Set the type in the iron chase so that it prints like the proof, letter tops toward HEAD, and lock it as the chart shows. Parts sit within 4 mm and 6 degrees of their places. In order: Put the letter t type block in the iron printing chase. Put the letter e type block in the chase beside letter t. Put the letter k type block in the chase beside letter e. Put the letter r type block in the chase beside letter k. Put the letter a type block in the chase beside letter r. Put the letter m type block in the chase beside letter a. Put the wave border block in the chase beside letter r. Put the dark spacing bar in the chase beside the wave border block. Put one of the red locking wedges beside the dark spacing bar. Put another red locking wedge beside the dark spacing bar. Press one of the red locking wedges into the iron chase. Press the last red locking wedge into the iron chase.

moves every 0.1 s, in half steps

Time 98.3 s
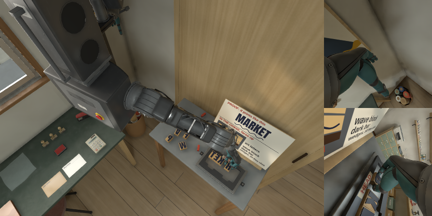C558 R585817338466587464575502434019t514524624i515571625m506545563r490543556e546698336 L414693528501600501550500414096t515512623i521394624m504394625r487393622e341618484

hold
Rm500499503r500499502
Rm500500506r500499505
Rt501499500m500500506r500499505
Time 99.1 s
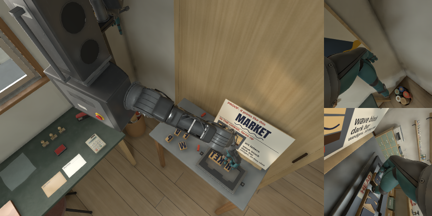C558 R585817339466587464575502434024t515520624i516574625m506543573r490541565e546698336 L414693528501600501550500414096t515512623i521394624m504394625r487393622e341618484

R500496500
R500476500m500500501
R496454502500502500500t500494500i499506500
R477448508498512501500t500488500i499512500
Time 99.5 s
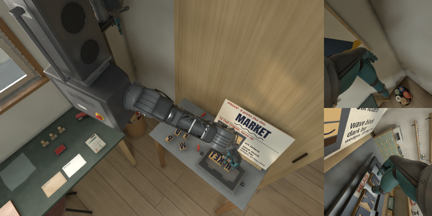C558 R585812339466587464575502434026t515519624i515575625m506543574r490540566e547694334 L414693528501600501550500414096t515512623i521394624m504394625r487393622e341618484

R448458517495524504500
R419472531493536508500
R402478541492546510500
R392486552492552512500
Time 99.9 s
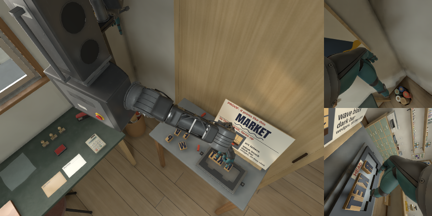C558 R570805344455584470557501418041t515508624i515586625m506543574r490540566e548691332 L414693528501600501550500414096t515512623i521394624m504394625r487393622e341618484

R393490559492554512500
R395496564495556513500
R400498569495556513500
R405500575498556514500
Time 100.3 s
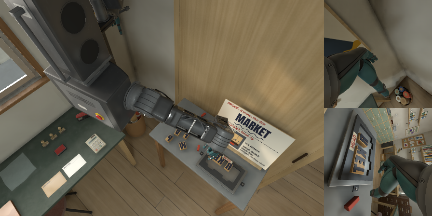C558 R548803357440579487522501403042t515508624i515586625m506543574r490540566e547695334 L414693528501600501550500414096t515512623i521394624m504394625r487393622e341618484

R408504582499556516500
R414506586500556515500e493530519
R418510589502554514500
R424512593503552512500
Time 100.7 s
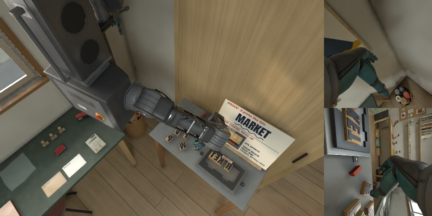C558 R530804375432573511484500401042t515508624i515586625m506543574r490540566e545701338 L414693528501600501550500414096t515512623i521394624m504394625r487393622e341619484

R427516595503550512500
R438518586505542511500
R452520568504534509500
R467520548503522505500
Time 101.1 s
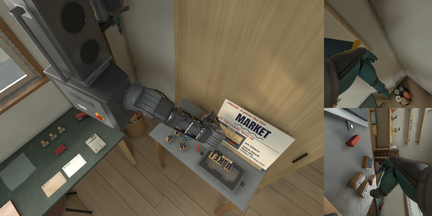C558 R517807393434567533455500410042t515508624i515586625m506543574r490540566e542709341 L414693528501600501550500414096t515512623i521394624m504394625r487393622e341619484

R478518532503512501500
R487512515503506501500
hold
R500502500500500500500
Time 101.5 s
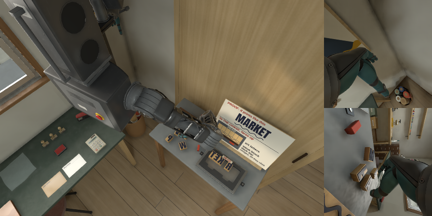C558 R513809397435566538450500413042t515508624i515586625m506543574r490540566e540712342 L414693528501600501550500414096t515512623i521394624m504394625r487393622e341619484

R500500500
hold
hold
hold
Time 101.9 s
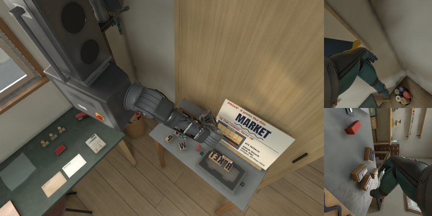C558 R513809397435566537450500413042t515508624i515586625m506543574r490540566e540712342 L414693528501600501550500414096t515512623i521394624m504394625r487393622e341619484

R487518506
R475536512498498501500
R467544515
R474538514t500507500i500494500
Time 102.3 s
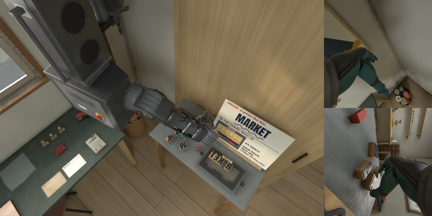C558 R508816399434566536451499413042t515508624i515585625m506543574r490540566e538717346 L414693528501600501550500414096t515512623i521394624m504394625r487393622e341619484

R483528510t500513500i500488500
R488520508t500512500i500488500
R495510503t500502500i501498500
Rt501507499i502492499m500500498r500500498
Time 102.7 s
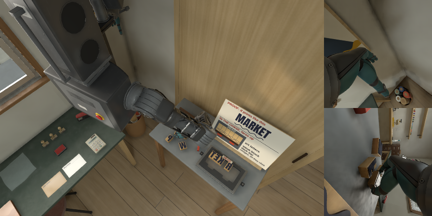C558 R506820400434566536451499413031t514515624i515578626m506543574r490540566e535720348 L414693528501600501550500414096t515512623i521394624m504394625r487393622e341619484

Rt502514498i502486497m500500497r500500497
Rt502517497i502484497m500500497r500500497
Rt502518497i502483497m500500497r500500497
Rm500500497r500500497
Ri501483497m500500497r500500497
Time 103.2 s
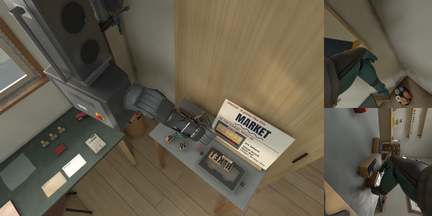C558 R506820400435566536451499413029t515516624i516577625m506543569r490540561e535720348 L414693528501600501550500414096t515512623i521394624m504394625r487393622e341619484

Rm500500497r500500497
hold
Rt502518497m500500497r500501498
R500498500
R500482500
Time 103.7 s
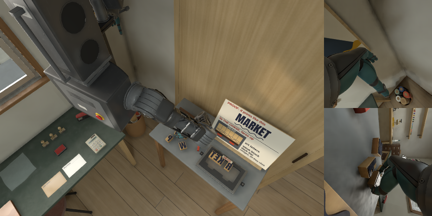C558 R506819400435566536451499413029t515516624i515577625m506543565r490541558e535720348 L414693528501600501550500414096t515512623i521394624m504394625r487393622e341619484

R501466497500498500500m500501498r500501498
R514456483500484500500
R527454463500466500500
R542460448500448500500
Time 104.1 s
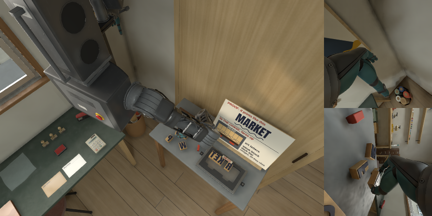C558 R509812397431567529461500408029t515516624i515577625m506544563r490542556e539715345 L414693528501600501550500414096t515512623i521394624m504394625r487393622e341619484

R551468434500436500500
R554476431498430501500e520478515
R556482430498428501500e517478514
R557486434498428501500
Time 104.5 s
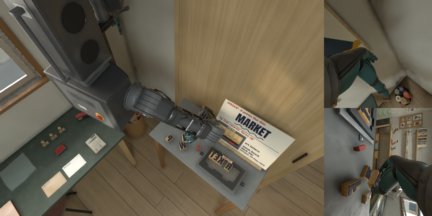C558 R519806382426567495507500400029t515516624i515577625m506544563r490542556e543709347 L414693528501600501550500414096t515512623i521394624m504394625r487393622e341619484

R558488436498428501500
R559490437500426500500
R560490439500426500500
R561492441500428500500
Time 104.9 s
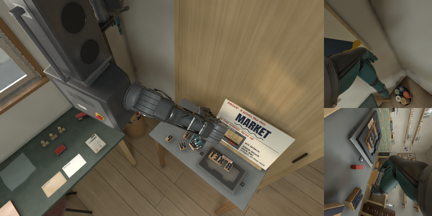C558 R532804368438566459555501417029t515516624i515577625m506544563r490542556e545705346 L414693528501600501550500414096t515512623i521394624m504394625r487393622e341619484

R562494443499428498500
R564494444499428498500
R564496444500428500500
R565496446500428500500
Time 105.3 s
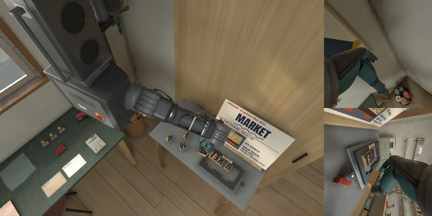C558 R547803355466567434589501454029t515516624i515577625m506544563r490542556e547699341 L414693528501600501550500414096t515512623i521394624m504394625r487393622e341619484

R565498446500428500500
R567500449499430498500
R571500449499430498500
R572502451502428499500
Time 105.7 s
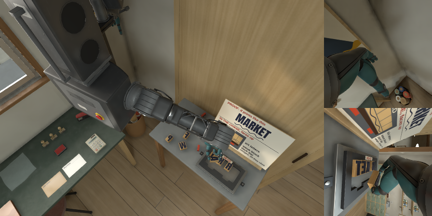C558 R562803345502566425600500503029t515516624i515577625m506544563r490542556e548692333 L414693528501600501550500414096t515512623i521394624m504394625r487393622e341619484

R576504449502428499500
R577508451502428499500
R577510453500430500500
R569514459500438500500
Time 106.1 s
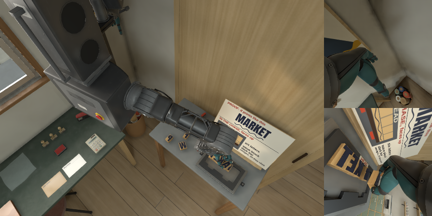C558 R579804335538567436586500551029t515516624i515577625m506544563r490542556e547684326 L414693528501600501550500414096t515512623i521394624m504394625r487393622e341619484

R559516466502450499500
R542520476503464501500
R527520483501476502500
R515514495500488500500
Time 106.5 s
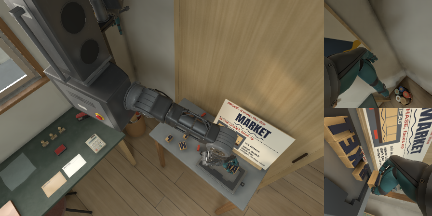C558 R590808331554567449568500573029t515516624i515577625m506544563r490542556e547684325 L414693527501600501550500414096t515512623i521394624m504394625r487393622e341619484

R505506497
hold
hold
hold
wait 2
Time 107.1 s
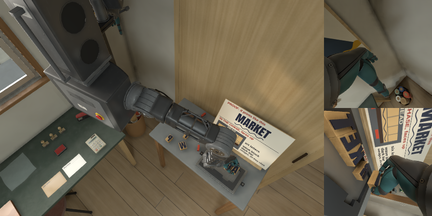C558 R590809330555567450567500574029t515516624i515577625m506544563r490542556e546685325 L414693528501600501550500414096t515512623i521394624m504394625r487393622e341619484

R500516500501498502500
R499530498501496502500e500526515
R497534499
R502526504
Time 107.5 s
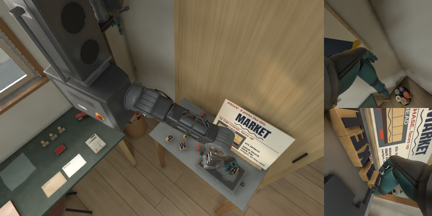C558 R590814330555568451566500575029t516516624i515577625m506544563r490542556e546689327 L414693528501600501550500414096t515512623i521394624m504394625r487393622e341619484

R498518505
R492510512
R488502517
R484500518
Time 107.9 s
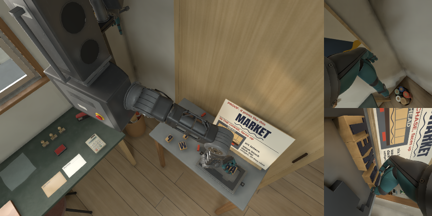C558 R588816333555567451566500575029t515516624i515577625m506544563r490542556e546692328 L414693528501600501550500414096t515512623i521394624m504394625r487393622e341619484

R482502517
R485502516
R490500511
R493500508
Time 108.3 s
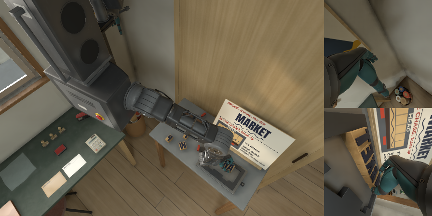C558 R586816335555567451566501575029t515516624i515577625m506544563r490542556e546692329 L414693527501600501550500414096t515512623i521394624m504394625r487393622e341619484

R496500506
R499502503t500514498i501487498r500501500
R501502502t500505500i500496500
Rt500499500i500501500r500499500
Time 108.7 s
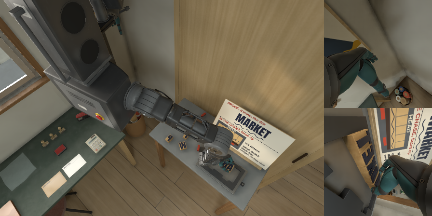C558 R585816336555567451566501575031t515515624i514577625m506544563r490543556e546692329 L414693527501600501550500414096t515512623i521394624m504394625r487393622e341619484

Rt500497500i500503500r500499500
Rt500496500i500505500
Rt500496500i500506500m500499505r500499504
Ri500504500m500500506r500499506
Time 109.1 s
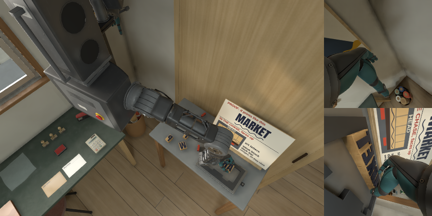C558 R585816336555567451566500575038t515511624i515583625m506544566r490541558e546692329 L414693528501600501550500414096t515512623i521394624m504394625r487393622e341619484

Rt500499500m500500506r500500507
Rm500500506r500499506
hold
Rm500500503
Rr500500501
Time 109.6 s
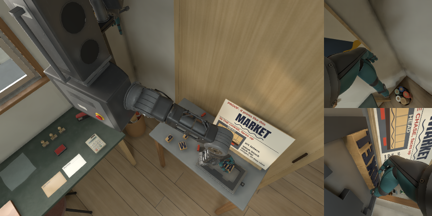C558 R585816336555567451566500575039t515510624i514584625m506544574r490540565e546692329 L414693528501600501550500414096t515512623i521394624m504394625r487393622e341619484

Rm500500501
R500498500
R500482500
R500466504500502500500t500497500i501503500
R489456514500516500500
